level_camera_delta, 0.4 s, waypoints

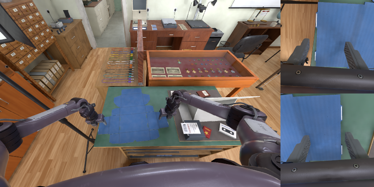R 193 758 361, -9 100 -1, 99 9 11, 65. L -302 757 309, 9 100 1, 99 -9 11, 65. Base. Camera 786, 0 78 63, 100 0 0

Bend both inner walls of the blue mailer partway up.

R498516501500500499500 L500511501500500500500
